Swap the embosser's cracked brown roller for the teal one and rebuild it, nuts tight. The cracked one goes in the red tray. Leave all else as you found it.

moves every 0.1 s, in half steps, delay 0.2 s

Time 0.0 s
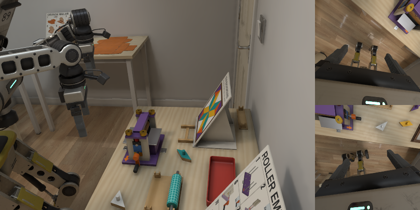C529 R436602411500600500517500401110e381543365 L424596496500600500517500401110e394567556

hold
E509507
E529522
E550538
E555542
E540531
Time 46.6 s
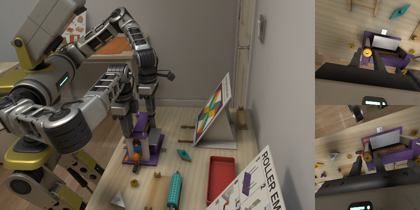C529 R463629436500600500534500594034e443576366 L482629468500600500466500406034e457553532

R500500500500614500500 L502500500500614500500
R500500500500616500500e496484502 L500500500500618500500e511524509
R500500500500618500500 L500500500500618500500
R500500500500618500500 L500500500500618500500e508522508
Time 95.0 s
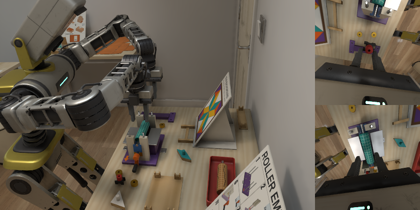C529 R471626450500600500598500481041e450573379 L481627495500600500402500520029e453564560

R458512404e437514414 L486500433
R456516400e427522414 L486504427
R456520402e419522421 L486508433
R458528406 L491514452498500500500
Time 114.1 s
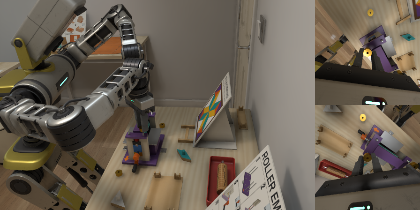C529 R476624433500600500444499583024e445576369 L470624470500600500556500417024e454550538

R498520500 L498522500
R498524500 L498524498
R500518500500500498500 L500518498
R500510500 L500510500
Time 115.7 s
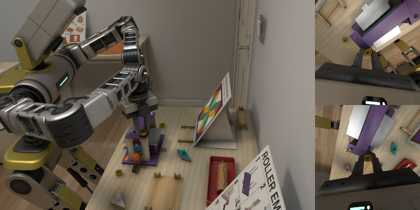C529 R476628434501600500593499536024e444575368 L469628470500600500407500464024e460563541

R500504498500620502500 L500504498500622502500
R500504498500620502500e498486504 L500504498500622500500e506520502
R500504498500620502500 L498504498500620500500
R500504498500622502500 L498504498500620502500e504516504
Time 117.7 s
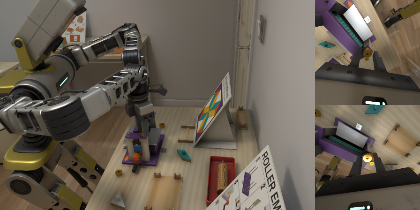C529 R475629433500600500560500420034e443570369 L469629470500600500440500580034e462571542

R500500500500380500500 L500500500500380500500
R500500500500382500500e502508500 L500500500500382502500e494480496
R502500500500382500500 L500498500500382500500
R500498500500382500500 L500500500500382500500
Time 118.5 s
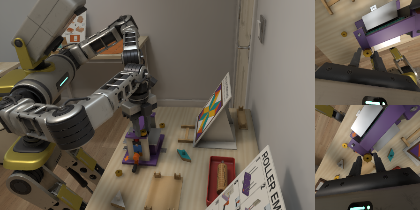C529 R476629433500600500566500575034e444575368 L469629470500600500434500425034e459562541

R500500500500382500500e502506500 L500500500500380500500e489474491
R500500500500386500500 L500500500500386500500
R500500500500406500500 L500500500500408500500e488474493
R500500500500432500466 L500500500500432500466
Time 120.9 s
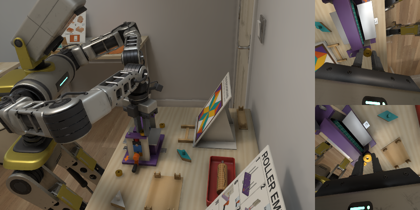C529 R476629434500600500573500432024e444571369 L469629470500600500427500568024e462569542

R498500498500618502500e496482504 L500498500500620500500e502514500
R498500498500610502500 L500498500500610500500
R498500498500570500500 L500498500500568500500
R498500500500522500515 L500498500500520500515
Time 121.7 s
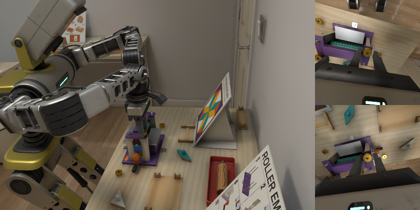C529 R475629433500600500486500401034e443568369 L469629470501600500515500599034e463574542

R500500500500384500500e502510500 L500500498500384502500e496480498
R500500500498380500500 L500500500500382500500
R500498500500380500500 L500498500500380500500
R500500500500382500500e502512498 L500500500500380500500e494478498
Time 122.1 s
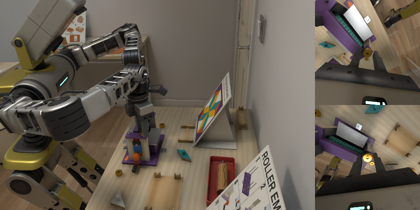C529 R475629433500600500569500427034e443571369 L469629470500600500432500573034e462570542

R502502498500382500500 L500500500500382500500
R500500500500380500500 L498500500500382500500
R500500500500382500500e502508500 L500500500500382500500e494478496
R500500500500382500500 L500500500500382500500
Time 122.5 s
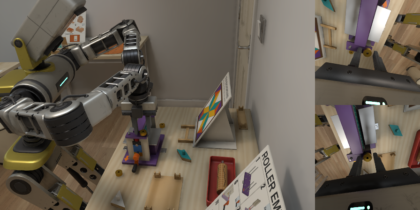C529 R475629433500600500600500508034e444574368 L469629470500600500400500492034e461566542

R500500500500382500500 L500500500500382500500e492474494
R500500500500382500500 L500500500500382502500
R500500500500380498500e500506498 L500498498500380500500
R500500500500380500500 L500500500500380500500e490474493
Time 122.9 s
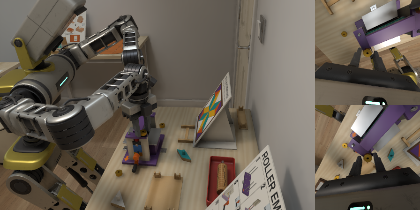C529 R476629433500600500557500582034e445576368 L469629470500600500443500418034e459561540

R500500500500382500500 L500500500498382500500
R500500500500386500500 L500500500500386500500e488472493
R500500500500406500500 L500500500500406500500
R500500500500432500500 L500500500500432500500
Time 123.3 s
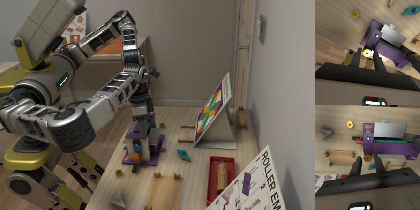C529 R476629433500600500472500596034e445578368 L469629470500600500528500404034e457555539

R500500500500464500500 L500500500500464500500
L500500500
R500500500
R500500502500500500500
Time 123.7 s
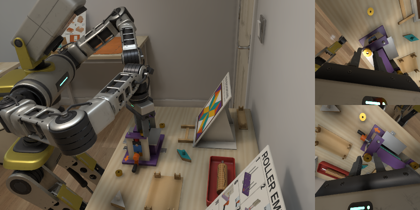C529 R475629433500600500444500583034e445579368 L469629470500600500557500418034e456553538

R500500502500500500466 L500500500500500500466
R500500500
hold
hold
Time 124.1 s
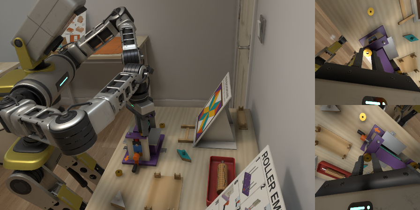C529 R475629433500600500444500583024e445579368 L469629470500600500557500417024e456553538

R500500500500508500500 L500500500500508500500
R500500500500550500500e498492498 L500500500500550500500
R500500500500594500500 L500500500500594500500
R500500500500614500500 L500500500500614500500e511524509
R500500500500618500500e496486498 L500500500500618500500
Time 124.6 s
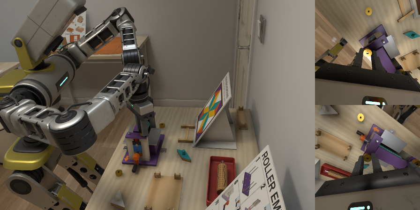C529 R475629433500600500457500590023e445579368 L469629470500600500543500410024e456554538

R500500498500618500500 L500500500500618500500
R500500498500618500500 L500500500500618500500e510526505
R500500498500620500500 L500500498500620500500
R500500498500620500500e498488500 L500500498500620500500e508522504
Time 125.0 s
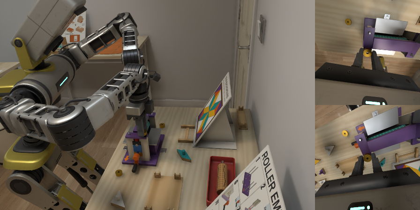C529 R475629433500600500541500591023e445576368 L469629470500600500459500409024e459560540

R500500498500618500500 L500500498500618500500
R500500498500618500500 L500500498500618500500
R500500498498620500500e496486502 L500500498500620500500e506518502
R500500498498620500500 L500500498500620500500
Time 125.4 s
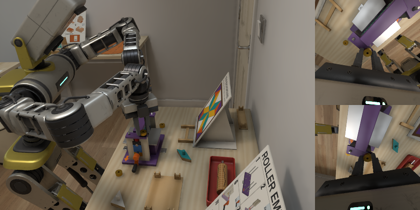C529 R476629434500600500599500514023e444574368 L469629470500600500401500486024e461567542

R500500498500618500500 L500500498500618500500
R500500498500618500500e496484502 L498498498500618500500e504516500
R500500498500620500500 L498498498500618500500
R498500498500620500500 L498498498500620500500e504514500
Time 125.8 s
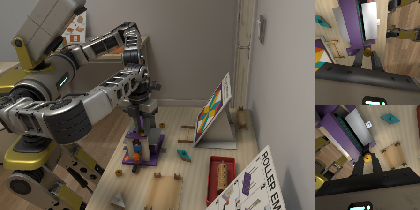C529 R476629434500600500573500432023e443571369 L470629470500600500427500568024e462571542

R498500498500618500500 L498498498500620500500
R498500498500610500500e496484504 L498498500500610500500
R498500498500570500500 L498498500500568500500
R498500500500520500515 L498498500500522500514
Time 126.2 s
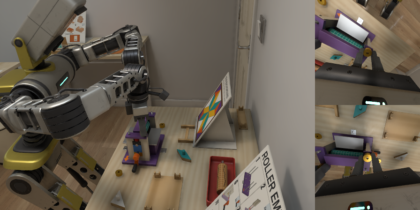C529 R476629433500600500504500400023e443569369 L470629470500600500497500600024e463573542

R498500498500478502511 L498498500500480500510e498490500
R500498500500448500500 L498498500500448500500
R500500500500418500500 L500500500500418500500
R500500500500394500500e504512498 L500502500500394502500e496486498
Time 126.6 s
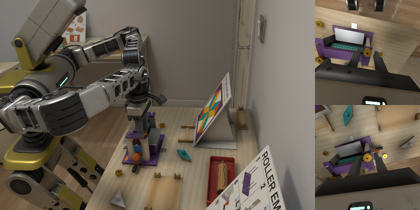C529 R475629433500600500486500401038e443568369 L469629470500600500515500599034e463573542

R500500500500384500500 L500500500500384500500
R500500500500382500500 L500500500500382500500
R500500500500382500500e504510500 L500500500500380500500e494480498
R500500500500382500500 L502500500500380500500
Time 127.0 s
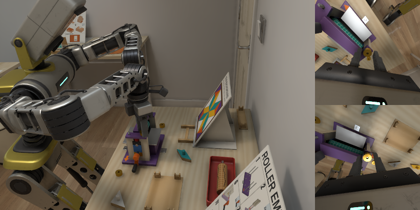C529 R475629433500600500560500420034e443571369 L469629470500600500440500580034e462571542

R500500500500380500500 L500500500500382500500
R502500500500380500500e502510500 L500500500500382502500e494478496
R502500500500382500500 L500500500500382502500
R498500500500382500500 L500500500500382500500
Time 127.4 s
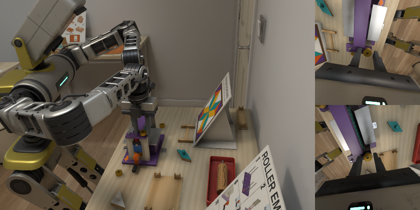C529 R475629433500600500599500486034e444573368 L469629470500600500401500515034e461567542

R498500500500382500500e502510498 L498500500500382500500e492476494
R500500500500382498500 L500500500500382500500
R500500500500380498500 L500500500500380500500e490472493
R500502500500380500500 L500500500500380500500
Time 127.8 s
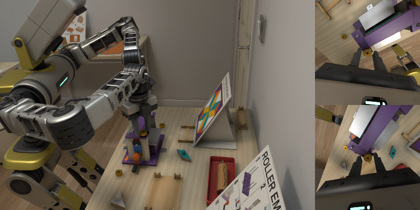C529 R475629433500600500574500568034e444576368 L469629470500600500426500432034e460562541

R500500500500382500500e502506502 L500498500500382500500
R500500500500386500500 L500500500500386500500
R500500500500406500500 L500500500500406500500e490476493
R500500500500432500466 L500500500500432500466
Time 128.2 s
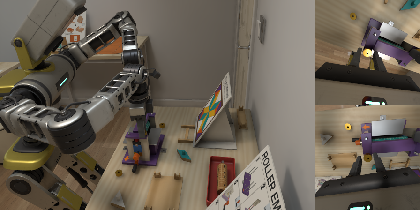C529 R475629433500600500483500598034e445578368 L469629470500600500517500402034e457556539

R500500500500464500500 L500498500500464500500
L500500500
R500500500
R500500500500508500500 L500500500500508500500
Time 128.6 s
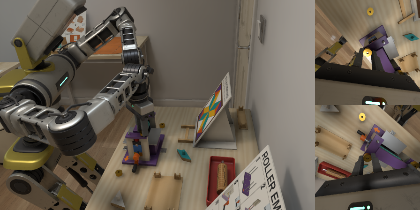C529 R475629433500600500444500583023e445579368 L469629470500600500556500417024e456553538

R500500500500550500500e498494498 L500500500500550500500
R500500500500594500500 L500500500500594500500
R500500500500614500500e498486500 L500500500500614500500e511526509
R500500500500618500500 L500500500500618500500
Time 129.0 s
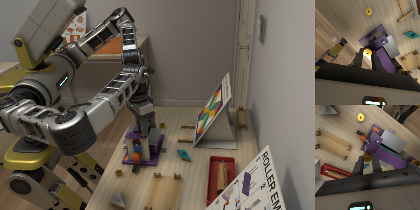C529 R475629433500600500466500594023e445578368 L469629470500600500534500406024e457556539

R500500500500618500500 L500500500500618500500e510524507
R500500498500618500500 L500500500500618500500
R500500498500620500500e498488502 L500500498500620500500
R500500498500620500500 L500500498500620500500e506520504
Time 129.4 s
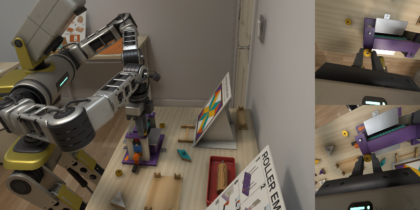C529 R475629434500600500541500591023e445576368 L469629470500600500459500409024e459560540

R500500498500618500500 L500500498500618500500
R500500498500618500500 L500500498500618500500
R500500498500620500500e496486500 L500500498500618500500e506520502
R500500498500620500500 L500500498500620500500
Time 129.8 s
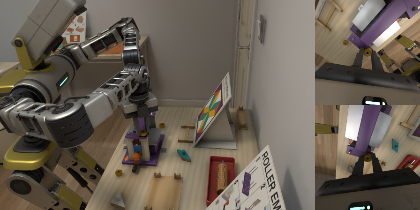C529 R476629434500600500599500514023e444574369 L469629470500600500401500486024e461567542

R500498498500618500500 L500500498500620500500e504514502
R498498498498618500500 L498500498500618500500
R498498498500620500500e496482502 L498500498500618500500
R498498498500620500500 L498500498500620500500
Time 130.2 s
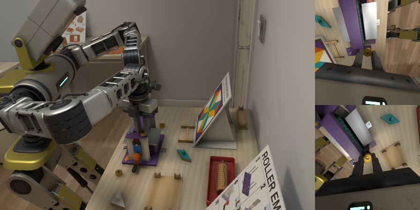C529 R476629434500600500580500440023e444572369 L469629470500600500420500560024e462569542

R498498498500618502500 L498500498500620500500
R498498498500610502500e496484504 L498498500500610500500e502512500
R498498498500570500500 L498498500500568500500
L498498500500526500500
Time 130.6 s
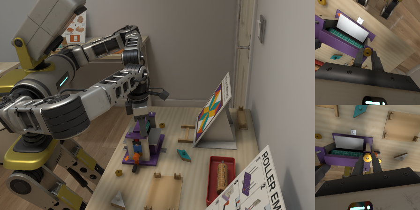C529 R476629433500600500504500400023e443569369 L470629470500600500497500600024e463574542

hold
R498498500500500500500
hold
hold
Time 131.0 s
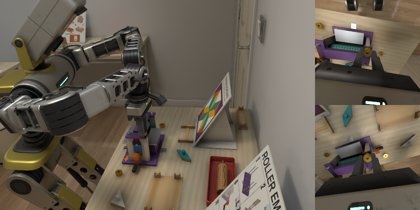C529 R476629433500600500473500404023e443567369 L470629470500600500528500596024e463574542

R498498500500476500515 L498498500500476500514
R498498500500450500511 L498498500500448500510
R500500498500426500500 L500500500500418500500e498488498
R500502498500406500500 L500502500500398502500
R500500500500396500500e502510500 L500500500500388502500e498484498
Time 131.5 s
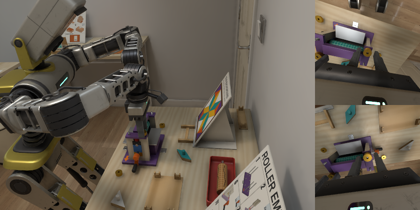C529 R475629434500600500490500400034e443568369 L469629470501600500509500600038e463574542

R500500500500392500500 L500500500500386500500
R500500500500392500500 L500500500500386500500e496482496
R500500500500394500500 L500500500500386500500
R500500500500394500500e504508502 L500500500500386500500e494478496
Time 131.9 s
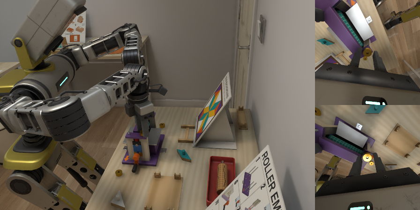C529 R475629433500600500561500421034e443571369 L469629470500600500435500576034e462571542

R500500500500394500500 L500500500500388500500
R500500500500394500500 L500500500500388502500
R500500500500392500500e502508500 L500500500500386502500e492476496
R500500500500392500500 L500500500500386500500
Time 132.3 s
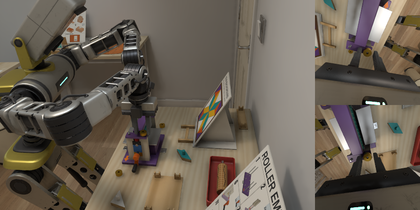C529 R475629433500600500599500488034e444573368 L469629470500600500400500501034e461566542

R500500500500394498500 L500498500500386500500
R502500500500394498500e502508500 L500500500500386500500
R500500500500394500500 L500500500500386500500
R498500500500394500500 L500500500500386500500e490474493
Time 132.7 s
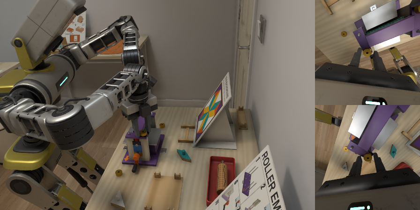C529 R476629433500600500571500571034e444576368 L469629470500600500443500418034e459561541

R500500500500394500500 L500500500500386500500
R500500500500392500500e502504500 L500500500500388500500e487472491
R500500502500396500500 L500500500500392500500
R500500500500416500500 L500498500500410500500
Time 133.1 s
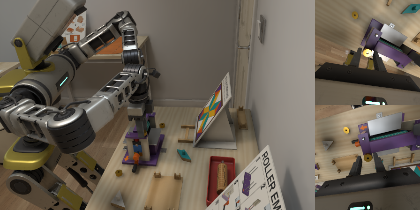C529 R475629433500600500498500600034e445578368 L469629470500600500524500403034e457555539

R500500500500440500466 L500498500500434500466
R502500500500468500500 L500500500500464500500e494488496
R500500500
hold
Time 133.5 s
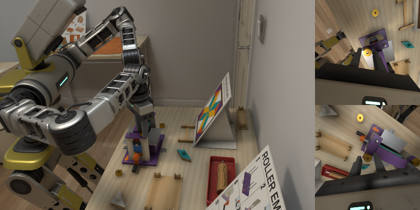C529 R475629433500600500448500585029e445579368 L469629470500600500573500431025e456552538

R500500500500508500500 L500500500500510500500
R500500500500548500500e498494498 L500500500500550500500
R500500500500592500500 L500500500500592500500
R500500500500612500500e498488500 L500500500500612500500e513526511
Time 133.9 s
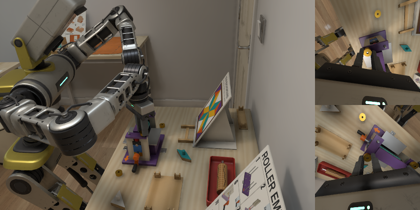C529 R475629433500600500445500584022e445579368 L469629470500600500574500433022e455552537

R500500500500616500500 L500500500500616500500
R500500498500618500500 L500500500500616500500e510526507
R500500498500618500500e496488498 L500500500500616500500
R500500498500616500500 L500500500500616500500
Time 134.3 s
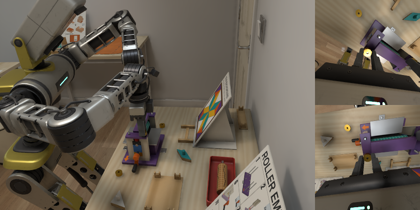C529 R475629434500600500530500596022e445577368 L469629470500600500496500400022e458559540

R500500498500616500500 L500500500500618500500e508524506
R500500498498616500500 L500500500500618500500
R500500498498618500500e498484502 L500500500500616500500e506520504
R500500498500618500500 L500500500500616500500
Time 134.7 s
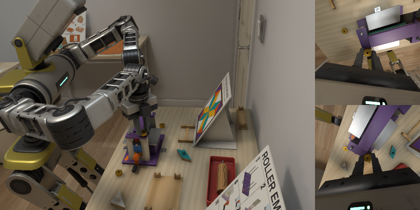C529 R475629434500600500592500538022e444575368 L469629470500600500420500440022e460564541

R500500498500616500500 L500500500500616500500
R500500498500616500500e496484502 L500500500500616500500e506518500
R498500498500616500500 L500500500500616500500
R498500498500618502500 L500500500500618500500
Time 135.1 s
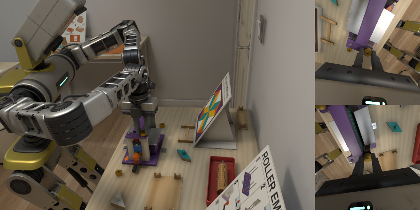C529 R476629434500600500593500464022e444573369 L469629470500600500401500511022e461568542

R498500498500618502500e496486502 L500500500500618500500e504514500
R498500498500618502500 L498500500500618500500
R498500498500610500500 L498500500500610500500
R498500500500572500500 L498500500500570500500
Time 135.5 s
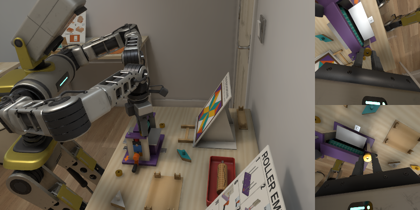C529 R476629434500600500532500405022e443570369 L469629470500600500445500583022e462571542

L500500500500528500500
L500500500
hold
R502498498500502500514 L500500500500502500515
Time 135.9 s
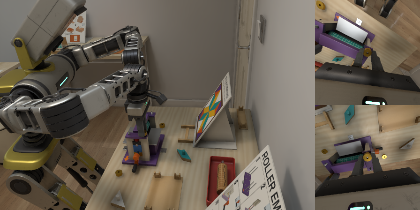C529 R475629434500600500481500402024e443568369 L469629470500600500493500600023e463574542

R502498498500502500512 L500500500500502500513
R500500500
hold
R500498500 L500498500
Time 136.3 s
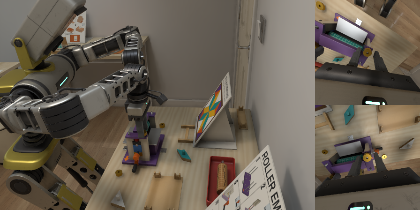C529 R476629433500600500480500402036e443568369 L469629470500600500494500600036e463574542

R500488500 L500488500
R496476498500494500500 L502476502500496500500
R483478491500472500500e487488491 L513478511500476500500e492482508
R467490480500446500500 L529488524500454500500e491486521
